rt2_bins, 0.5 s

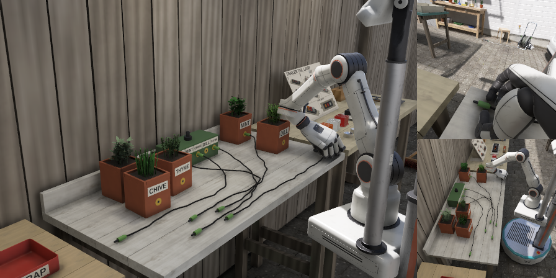R 509 -251 848, 12 -43 -89, -94 -34 4, 13, tips 25 42 153, 25 91 156, 9 62 105, -14 57 94, -30 56 84. Base. Camera -813 1206 1573, 80 -50 -33, -53 -85 0

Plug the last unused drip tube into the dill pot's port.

0 127 128 127 128 128 128 235 128 131 129 129 126 129 128 128 128 128 129 129 128 128 129 128 128 128
